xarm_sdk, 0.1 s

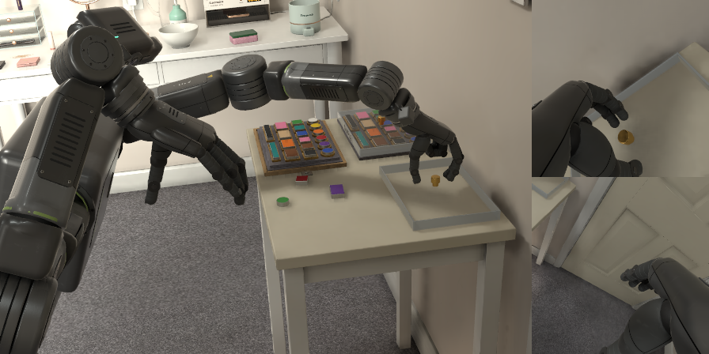R 368 -329 263, 0 0 -100, 100 0 0, 96, tips 15 -12 123, 21 106 124, 4 106 125, -13 107 122, -28 104 102. L 794 86 48, 0 0 -100, -100 -9 0, 49, tips 15 -10 124, 23 -75 125, 6 -73 125, -10 -40 66, -22 -39 60. Base. Camera 478 -1168 684, -1 90 -44, 100 -2 -8
right.set_servo_cartesian([368.3, -329.4, 262.9, -179.9, -0.1, 90.0])
right.set_gripper_position(850)
right.move_thumb(14.9, -12.0, 123.1)
right.move_index(21.1, 105.6, 124.2)
right.move_middle(3.9, 106.3, 125.3)
right.move_ring(-12.5, 106.7, 121.6)
right.move_little(-28.2, 104.3, 102.2)
left.set_servo_cartesian([794.0, 85.9, 47.9, -179.8, -0.2, -84.6])
left.set_gripper_position(437)
left.move_thumb(14.9, -9.7, 124.4)
left.move_index(23.3, -74.8, 125.2)
left.move_middle(6.3, -73.3, 125.4)
left.move_ring(-9.5, -40.4, 65.5)
left.move_little(-21.6, -38.7, 59.8)
base.move(0.0, 0.0, 0.0)

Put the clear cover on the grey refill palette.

right.set_servo_cartesian([368.4, -329.4, 262.8, -179.9, -0.1, 90.0])
left.set_servo_cartesian([793.9, 86.9, 41.6, -180.4, -0.1, -84.7])
left.set_gripper_position(325)
left.move_thumb(14.9, -20.7, 124.4)
left.move_index(23.3, -70.8, 125.2)
left.move_middle(6.3, -69.3, 125.4)
left.move_ring(-9.6, -40.4, 65.4)
left.move_little(-21.4, -38.7, 59.8)
base.move(0.0, 0.2, 0.0)
